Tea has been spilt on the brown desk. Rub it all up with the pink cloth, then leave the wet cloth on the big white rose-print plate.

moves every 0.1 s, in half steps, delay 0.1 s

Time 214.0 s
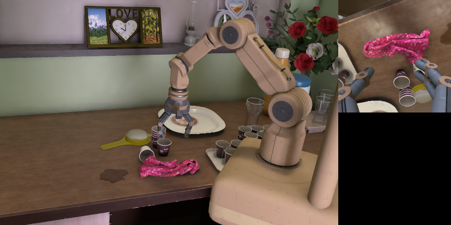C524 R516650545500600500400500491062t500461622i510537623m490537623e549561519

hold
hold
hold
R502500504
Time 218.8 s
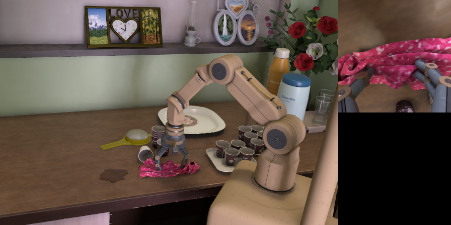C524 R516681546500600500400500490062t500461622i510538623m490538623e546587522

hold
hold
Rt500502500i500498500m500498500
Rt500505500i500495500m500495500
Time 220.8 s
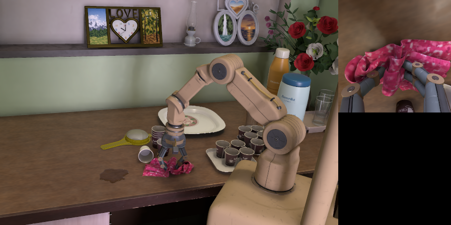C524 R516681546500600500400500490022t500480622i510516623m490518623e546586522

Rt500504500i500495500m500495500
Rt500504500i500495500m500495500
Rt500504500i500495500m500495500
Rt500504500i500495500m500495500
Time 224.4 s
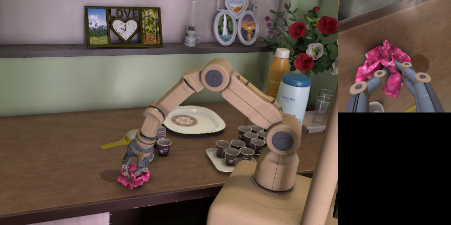C524 R485676524472595511404473489000t500490622i510503624m490505624e538586506

hold
hold
hold
R496502500
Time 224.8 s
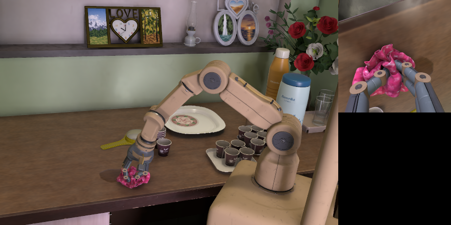C524 R485679524471595511404472489000t500490622i510503624m490505624e537587506

R478502503500500504500
R454504505502500508500
R432504508502500508500
R420502510504498508500
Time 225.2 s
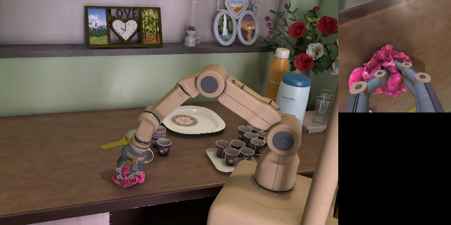C524 R478679524468594512405469489000t500490622i510503624m490505624e535590506

R426504510504498510500
R444504510502500508500
R490504512500500502500
R535504517498500498500
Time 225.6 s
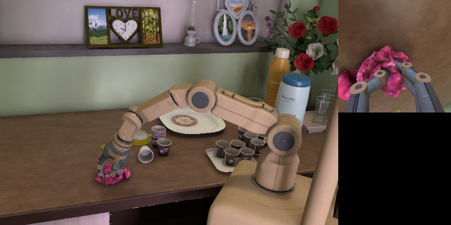C524 R465680526464592513407466488000t500490622i510503624m490505624e530601506

R565504524498500496500
R581502528498500492500
R577502524498500492500
R557504518498500494500
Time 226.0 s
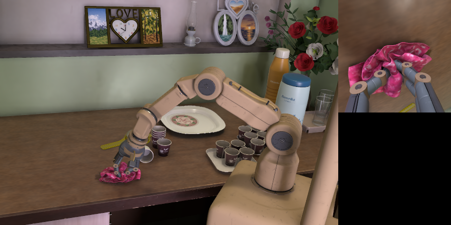C524 R479680530467594512406469488000t500490622i510503624m490505624e534593509

R510504512498500498500
R464504507500500502500
R432504506504500506500
R416504507504500508500
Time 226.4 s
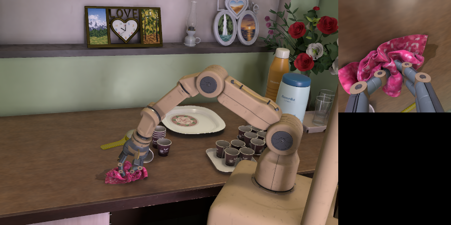C524 R480680532468594511406469488000t500490622i510503624m490505624e536592511

R422504506502500508500
R442504506502500508500
R486504506500500504500
R530504511498500498500
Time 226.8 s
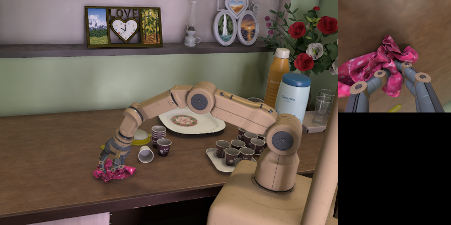C524 R465680533463592513407465488000t500490622i510503624m490505624e531604510

R564504514498500494500
R583504516498500492500
R578504514498500492500
R558504510498500494500
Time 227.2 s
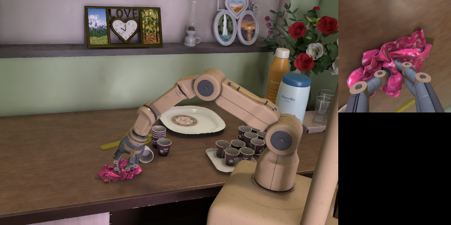C524 R476680535466593512406467488000t500490622i510503624m490505624e535595512

R512504502
R466504491500500502500
R433504484502500506500
R417504480502500506500
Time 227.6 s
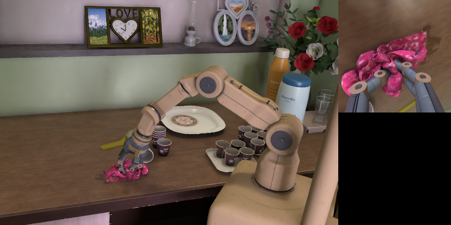C524 R478680535466593512406468488000t500490622i510503624m490505624e536593512

R423504480502500506500
R441504484502500506500
R488504488500500502500
R534504493498500498500
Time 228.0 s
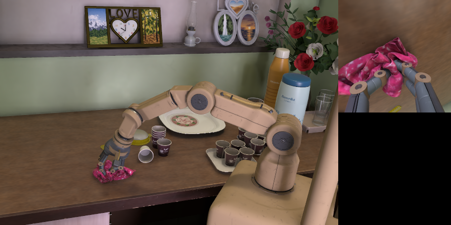C524 R465680531464592514407465488000t500490622i510503624m490505624e530603509

R568504492496500494500
R586504489496500492500
R580504492496500490500
R560504492
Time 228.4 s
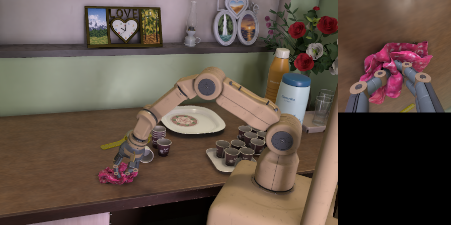C524 R479680529467594512406468488000t500490622i510503624m490505624e534593509

R512504488
R465504483500500500500
R431504476502500504500
R413504473502500508500
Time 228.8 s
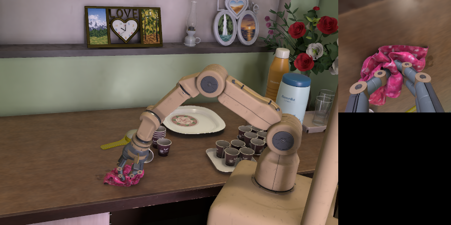C524 R480680526468594511405470488000t500490622i510503624m490505624e535591508

R419504474502500508500
R439506480502500506500
R486504486500500502500
R532504491498500498500
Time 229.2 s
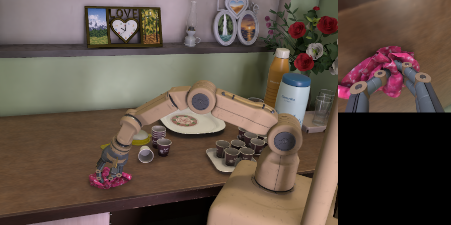C524 R464680520465593513407466488000t500490621i510503624m490505624e530601503

R566504490496500494500
R584504489496500490500
R578504492496500490500
R558504492
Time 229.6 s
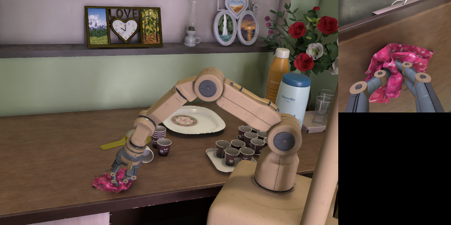C524 R476680518468594512406469488000t500490621i510503624m490505624e533591503

R514504496
R468504499500500500500
R434504500502500506500
R418504498502500508500
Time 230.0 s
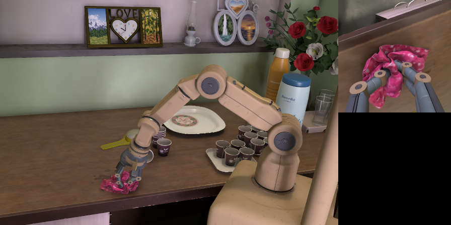C524 R478680517469594511405470488000t500490622i510503624m490505624e534589503

R422504498502500508500
R442504502502500506500
R486504506
R530504511500500498500
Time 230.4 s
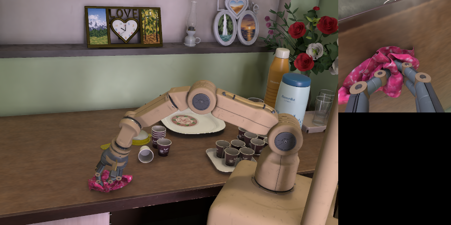C524 R465680517465593513406467488000t500490621i510503624m490505624e529600501

R564504514498500494500
R581504516496500492500
R577504516496500492500
R556504512498500494500
